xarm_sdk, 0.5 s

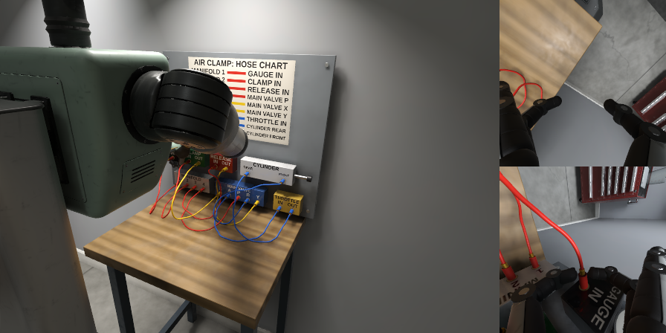R 603 290 170, 8 74 -67, -2 67 74, 15, tips 0 -17 129, 23 97 134, 0 15 130, -23 98 133. L 307 339 153, 0 0 -100, -52 86 0, 62, tips 0 41 138, 23 -103 129, 0 -39 140, -23 -103 129. Base. Camera -295 -495 604, 85 37 -37, 41 -91 3
right.set_servo_cartesian([603.0, 290.3, 170.1, 131.8, 3.9, 177.0])
right.set_gripper_position(98)
right.move_thumb(0.0, -16.9, 129.0)
right.move_index(23.0, 97.4, 133.7)
right.move_middle(0.0, 15.4, 130.5)
right.move_ring(-23.0, 97.7, 132.8)
left.set_servo_cartesian([307.2, 338.8, 152.9, -180.0, 0.0, -148.9])
left.set_gripper_position(419)
left.move_thumb(0.0, 40.9, 138.1)
left.move_index(23.0, -102.9, 128.9)
left.move_middle(0.0, -39.0, 140.0)
left.move_ring(-23.0, -102.8, 129.0)
base.move(0.0, 0.0, 0.0)

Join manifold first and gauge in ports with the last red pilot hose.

right.set_servo_cartesian([575.4, 283.2, 188.1, 131.8, 4.0, 177.0])
right.set_gripper_position(109)
right.move_thumb(0.0, -18.3, 128.5)
right.move_index(23.0, 102.8, 129.0)
right.move_middle(0.0, 16.1, 130.4)
right.move_ring(-23.0, 103.0, 128.8)
left.set_servo_cartesian([307.2, 339.1, 152.7, -179.9, 0.0, -148.9])
left.set_gripper_position(418)
left.move_thumb(0.0, 40.2, 137.8)
left.move_index(23.0, -103.0, 129.1)
left.move_middle(0.0, -38.6, 139.8)
left.move_ring(-23.0, -102.2, 129.0)
base.move(0.1, 0.0, 0.0)
